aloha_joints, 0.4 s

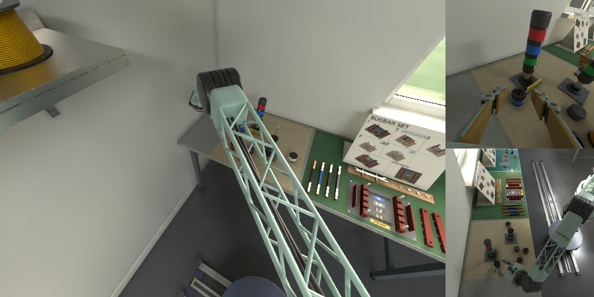R joints -49 77 55 123 -68 -54, 888 586 92, 55 -55 -63, -71 -71 0, 68. Torso joints 230. Camera 47 247 873, 56 31 -77, 48 -87 0
[-0.854, 1.336, 0.961, 2.150, -1.182, -0.937, 0.39, 0.230]

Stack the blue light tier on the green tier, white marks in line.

[-0.834, 1.380, 0.955, 2.112, -1.137, -0.913, 0.39, 0.230]
